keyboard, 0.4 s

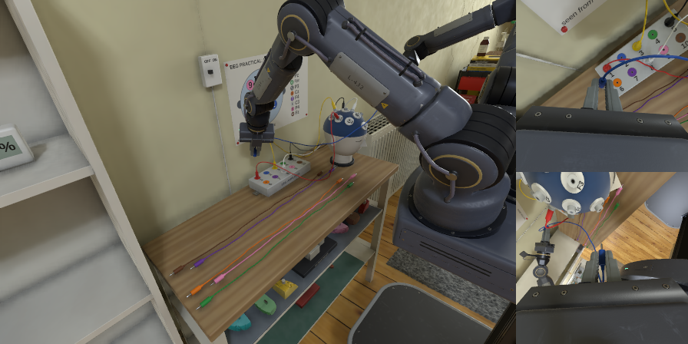R 437 292 949, -59 67 -45, 81 50 -32, 11. L -48 401 839, -15 90 41, 99 14 4, 10. Base. Camera 577, -5 50 86, 100 9 0

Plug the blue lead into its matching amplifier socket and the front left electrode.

R> d7 f9 w55 k9 q7 j11 x11 L> d25 f31 w47 i11 q6 l4 x10
